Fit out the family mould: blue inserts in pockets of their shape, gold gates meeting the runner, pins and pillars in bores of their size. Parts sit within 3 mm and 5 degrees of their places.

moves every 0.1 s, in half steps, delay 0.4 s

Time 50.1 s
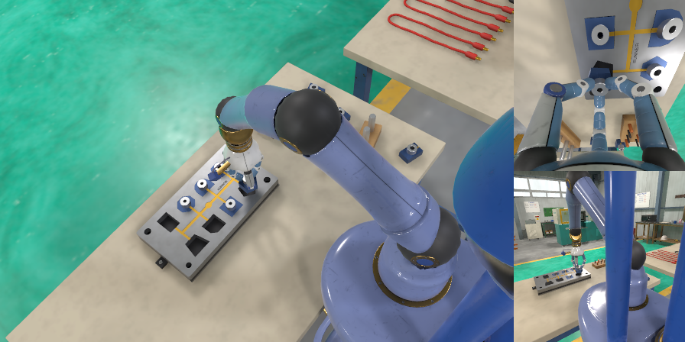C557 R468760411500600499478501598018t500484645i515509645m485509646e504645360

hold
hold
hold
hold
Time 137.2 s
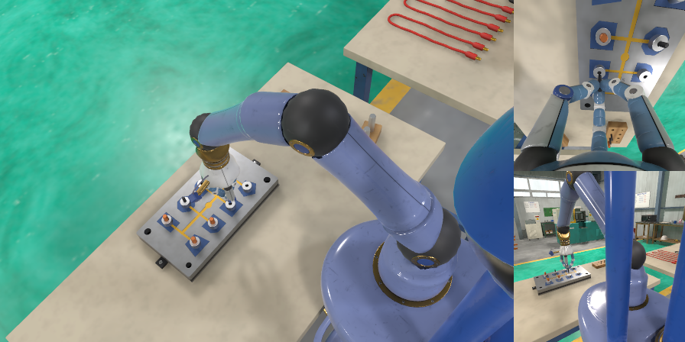C557 R456755398499600502457498590002t500492646i508505646m491505647e507642357

R502512502498500498500
R500512500
R500510500
R500508500
R500508500
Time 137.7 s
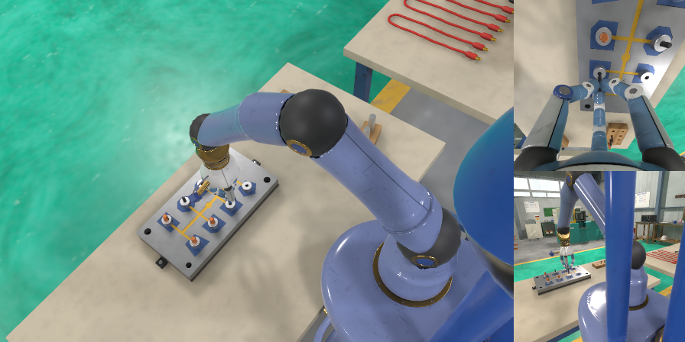C557 R456756398500600501457499590002t500492646i508505646m491505647e506642358

R500508500
R500506500
R500504498
hold
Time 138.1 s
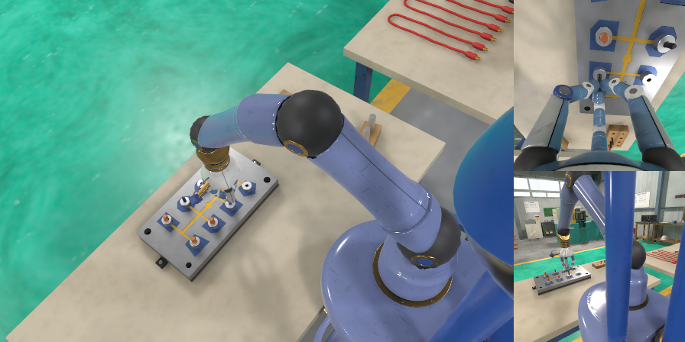C557 R456758398500600501457499590002t500492646i508505646m491505647e505643358

R500500500
hold
hold
R500504500
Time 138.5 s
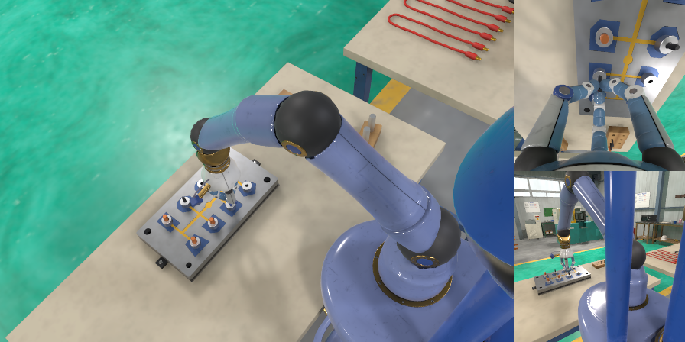C557 R456760398500600501457499590002t500492646i508505646m491505647e504644359

R500510500
R502518500
R502520500
R500518500
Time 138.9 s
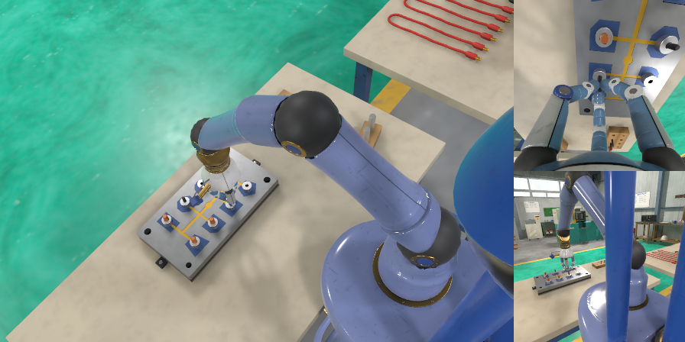C557 R456760398500600501457499590002t500492646i508505646m491505647e504644359

R500514500
R500510500
R500506500i484492490m518491488
hold
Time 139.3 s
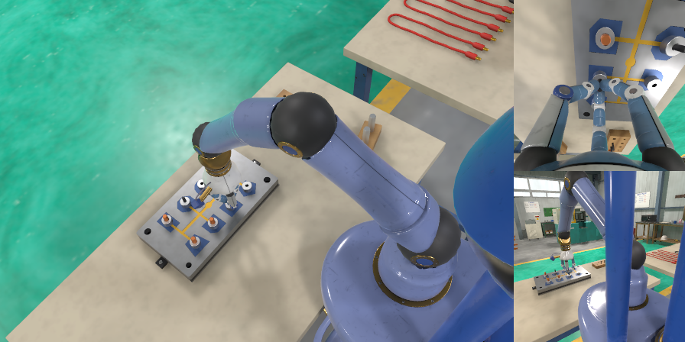C557 R456764398500600501457499590002t500492646i508505646m491505647e503645359

hold
R500502500t500508496i488494493m514493492
Rt500503499i496498498m505498498
Rt500499500i501500500m499500500
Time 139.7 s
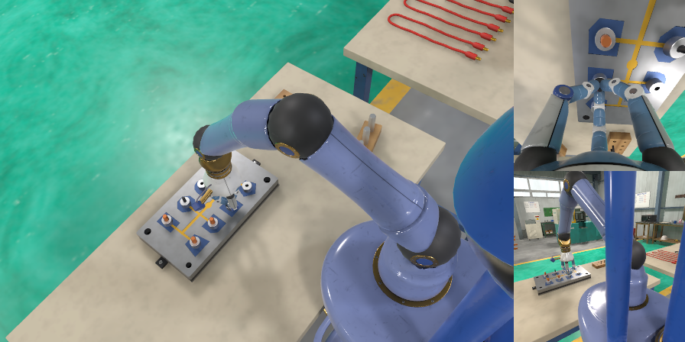C557 R456766398500600501457499590002t500492646i508505646m491505647e502647360

R500500500t500499500i501500500m499501500
R500498500t500498500i501501500m499501500
R500494500t500498500i502501500m498501500
R500484500t500494499i505503499m495503499
R502476502t500489500i510505500m491506500
R504472511500498500500t500490500m492505500
R512474524500496500500
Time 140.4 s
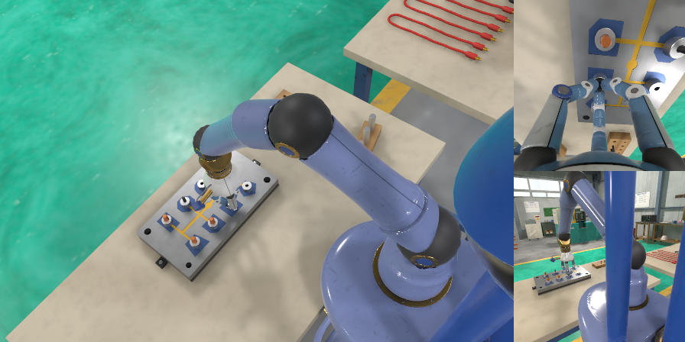C557 R456765398500600501457499590006t500490646i510506647m489506647e502647360

R527484557500490500500t500497500
R542494590498484500500e511508544
R552500616498480500500
R555500626500478500500
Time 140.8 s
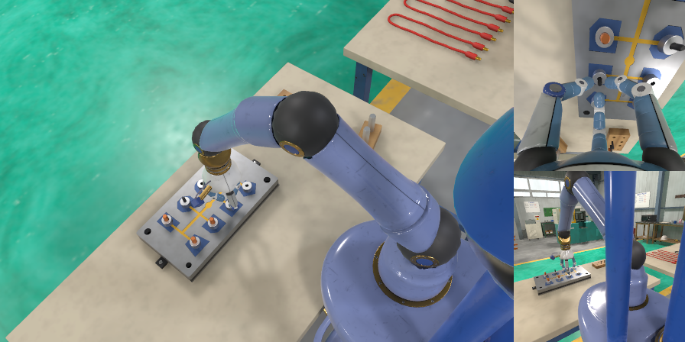C557 R456761399500600501457499590024t500480646i517510646m483510647e504645359

R558500629500478500500
R560500629502478500500
R560502629502478500500
R559502627500478500500
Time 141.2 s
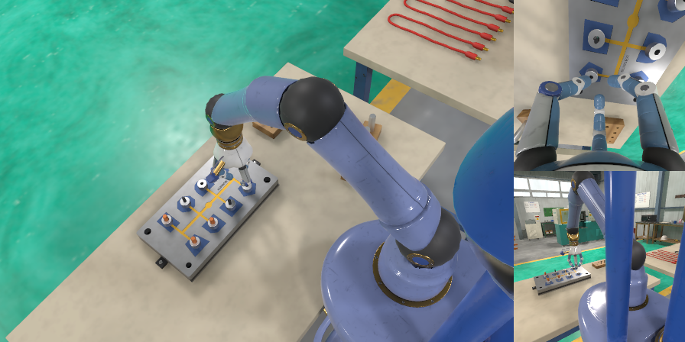C557 R464759416500600500448500585029t500477646i520511647m480511647e507646368

R557508625500478500500
R552514616502480500500
R541516588502486500500
R526514555502490500500
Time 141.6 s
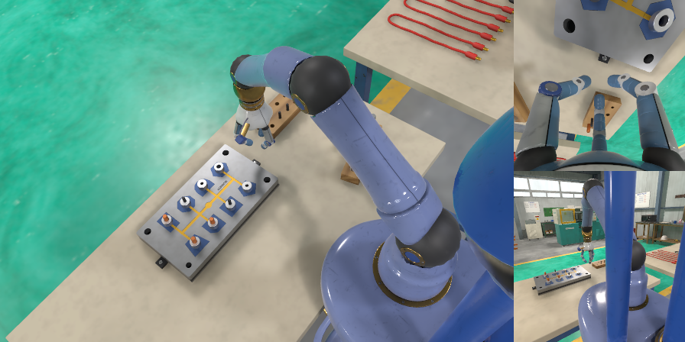C557 R477759443500600500434500575030t500477646i520511647m480511647e511651384

R512510526
R503506509
hold
hold
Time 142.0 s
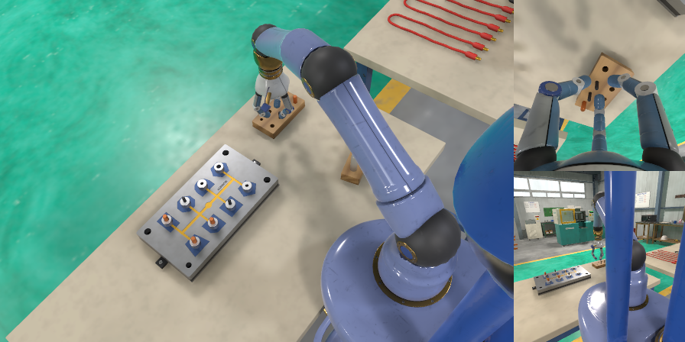C557 R489762467500600499424501566030t500477646i520511647m480511647e516662400

hold
hold
hold
R502508500t500504500i495498500m505497500
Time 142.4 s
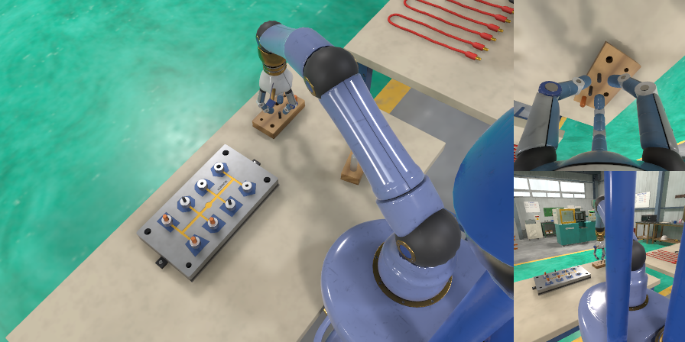C557 R490763470500600500423500564030t500477646i520511647m480511647e517665402

R502518500
R502524500t500504500i495498500m505497500
R502524500t500504501i495497500m505497500
R502520500t500504501i496497500m505497500
R500514500t500505500i495497500m505497500
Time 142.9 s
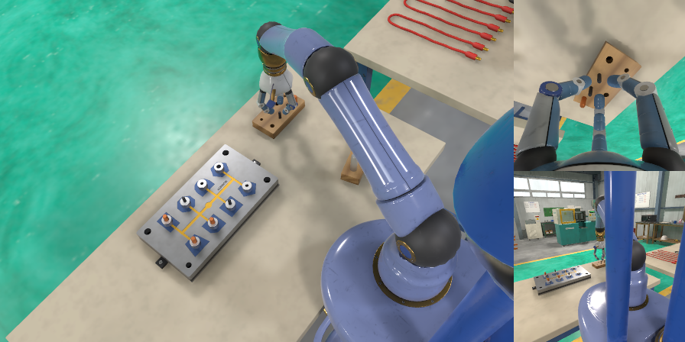C557 R490764470500600500423500564026t500479646i518511647m482510647e517665402

Rt500506500i495497500m505497500
Rt500506500i495497500m505497500
Rt500505500i495497500m505497500
R500498500t500504499i499499499m502499499
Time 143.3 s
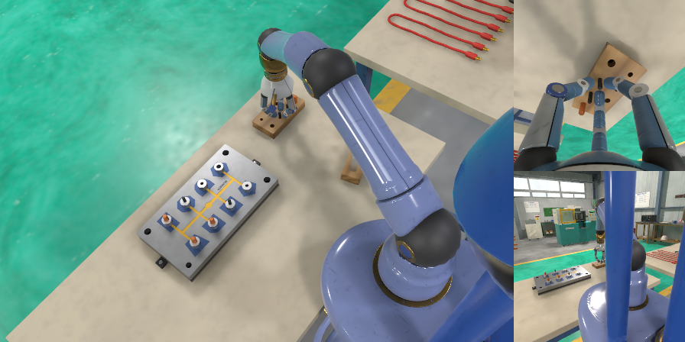C557 R491769470500600500423500564014t500484647i513508647m488507647e517667403

R500490500t500505497i493496496m508496495
R500478500t500510494i487492491m514492490
R500450498t500513492i482490488m518489488
R500428498m516490489
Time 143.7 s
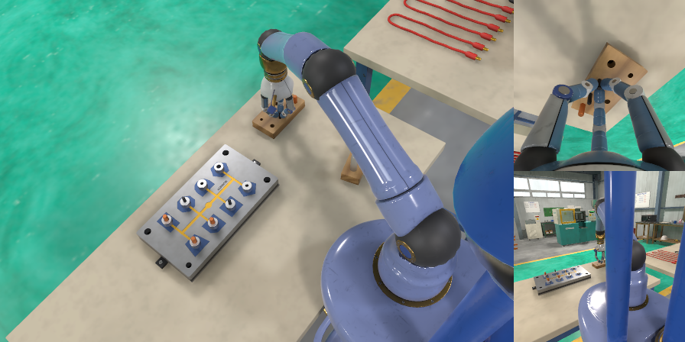C557 R490769470500600500423500564005t500489648i509505648m492505648e516667404

R493428493
R483446481500498500500
R458470457500494500500
R434488431498490500500
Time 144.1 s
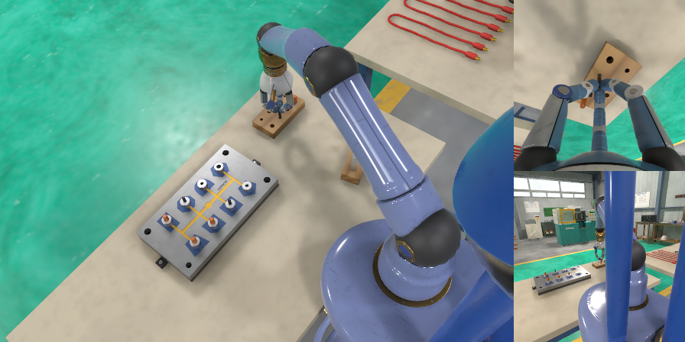C557 R490762470500600500423500564002t500491646i508505647m493504646e517665402

R415498411498488500500
R408500404500486500500
R405498400500486500500
R405498400500486500500
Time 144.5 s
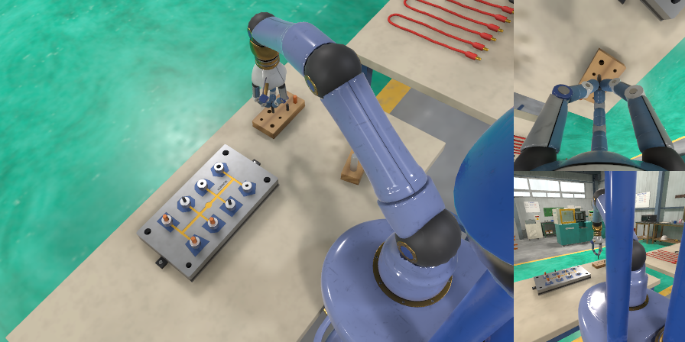C557 R484752464500600501421499562002t500491646i508505646m493504646e517658397

R407500400498486500500
R406502402498486500500e457504451
R408504404500488500500
R415506411500488500500
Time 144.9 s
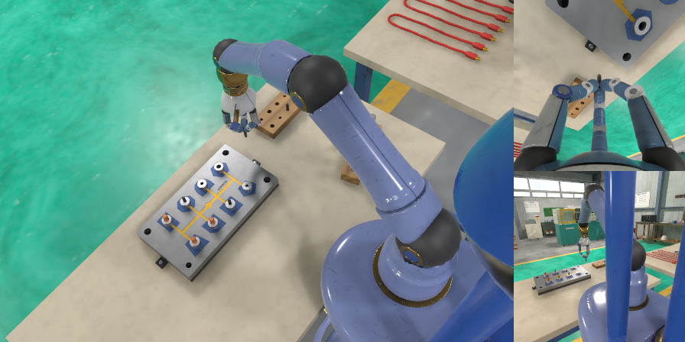C557 R464752443500600501416500554002t500491646i508505646m493504646e510654386

R436508431500490500500
R460508457
R481504481498498502500
R493502495
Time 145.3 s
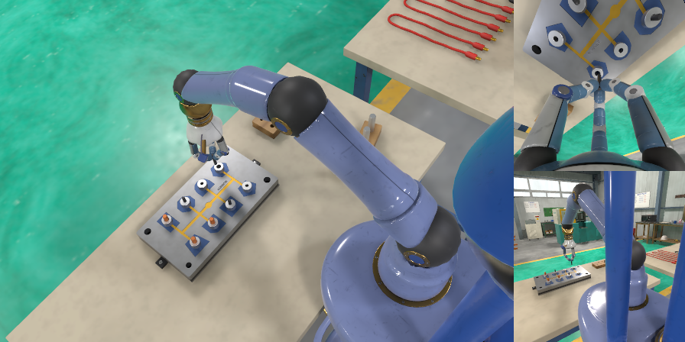C557 R444753423500600501411500545002t500491646i508505646m493504646e501654376

hold
hold
hold
hold
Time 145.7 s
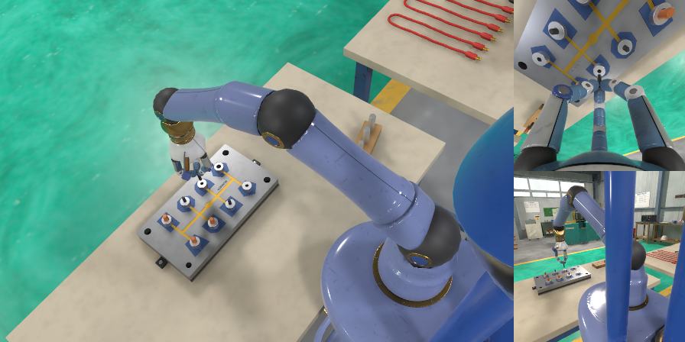C557 R437754415500600500409500542002t500491646i508505646m493504646e497657372

hold
R502504498500500502500
R504510499
R502514500498500502500
R502514500498500502500t500512494i484489489m516491490
R502510500
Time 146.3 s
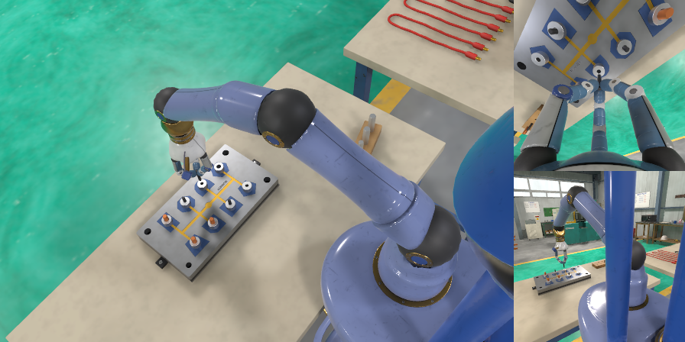C557 R437754415500600500409500542002t500491646i508505646m493504646e497657372

R502506500
R500508500
R500508502
R500506500
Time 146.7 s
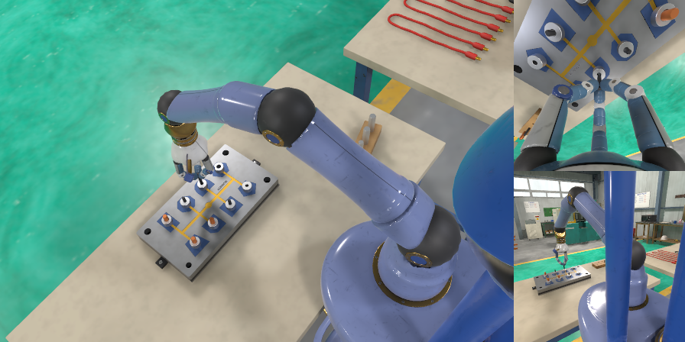C557 R437757415499600498409499542002t500490646i508505646m493504646e497657373

R500504500
hold
hold
hold
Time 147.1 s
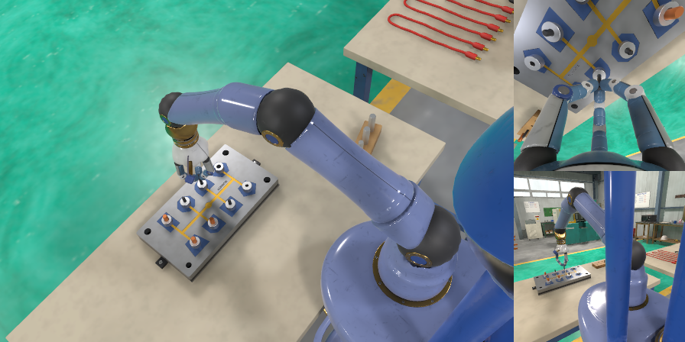C557 R437759415498600498409499542002t500490646i509505646m493504647e496658373

R502506500
R502512500
R500516500
R500518500
R500518500
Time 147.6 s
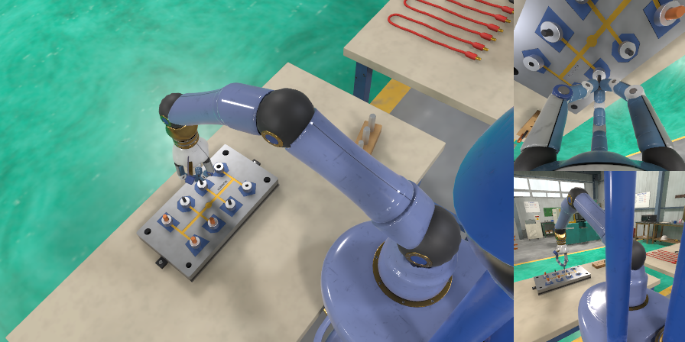C557 R437760415498600499409499542002t500490646i509505646m493504647e496658374

R500514500
R500508500
R500506500
hold
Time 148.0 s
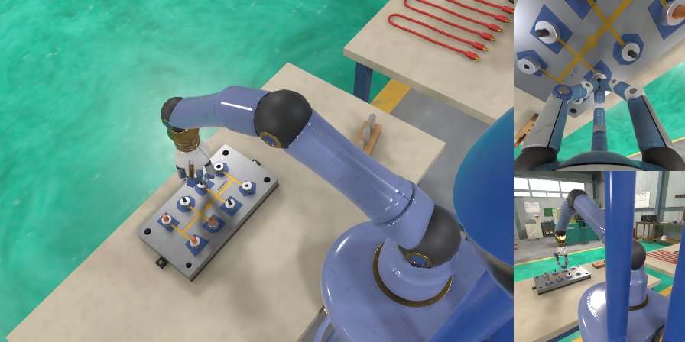C557 R437763415498600498409499542002t500490646i509505646m493504647e495660374

hold
hold
R500502500t500506497i491495495m508496495
Rt500499500i499500500m501500500
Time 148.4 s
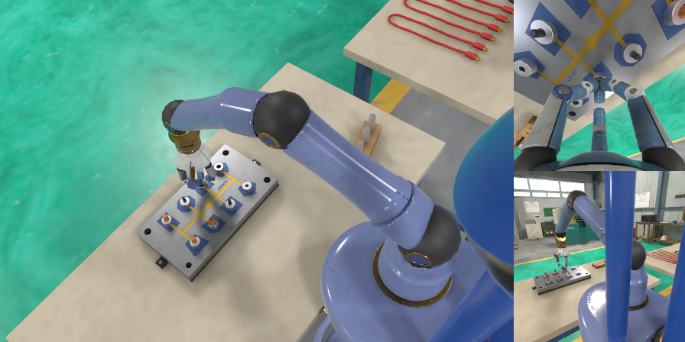C557 R437765415498600499409499542002t500490646i509505646m493504646e495661375

Ri501500500m499500500
R500500500t500498500i502501500m499501500
R500498500t500498500m498501500
R500494500t500498500i502501500m498501500
R500484500t500492500i507504500m491505500
R502474500t500490500i509505500m489506500
R502464500i508505500
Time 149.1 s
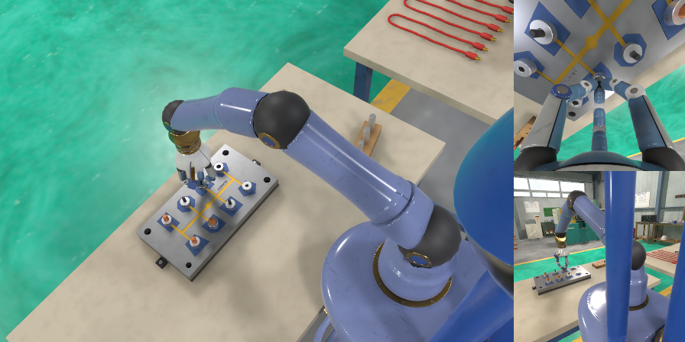C557 R437765415498600499409499542006t500488647i510506647m492505647e495661375

R505462505
R521474524
R541488545
R566498571
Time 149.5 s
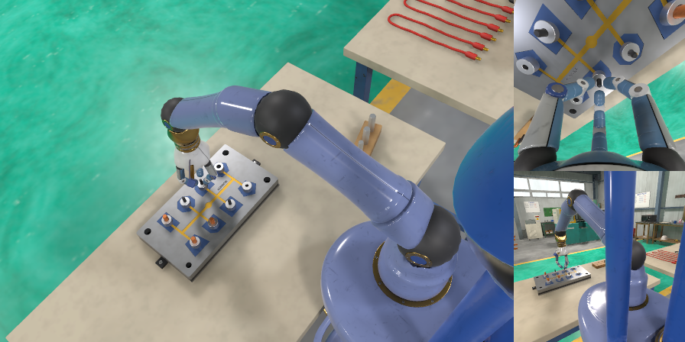C557 R437762415498600499409499542019t500481647i515508647m486509647e496659374

R585500591
R593500600
R595500602502500498500
R597500603
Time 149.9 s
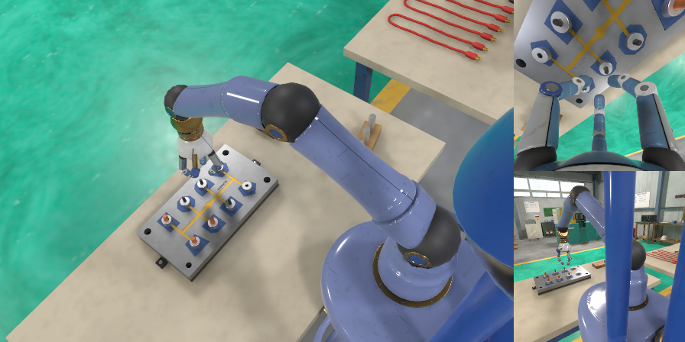C557 R442757420498600499409499542030t500477647i520511647m480512647e499656376

R597500603
R595502602
R595506602
R592512598502500498500
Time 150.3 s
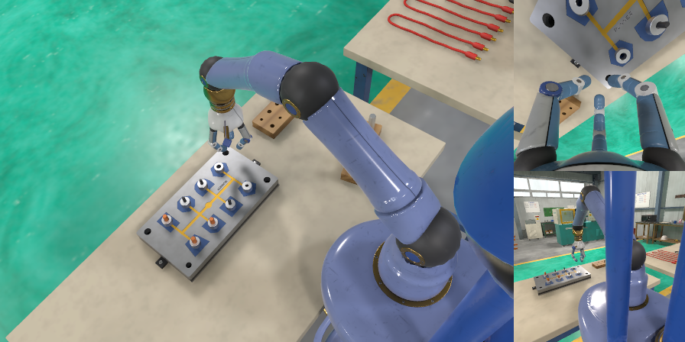C557 R461757440498600499409499542030t500477647i520512647m480512647e508655385

R587518591
R564522569
R541522545
R519516521
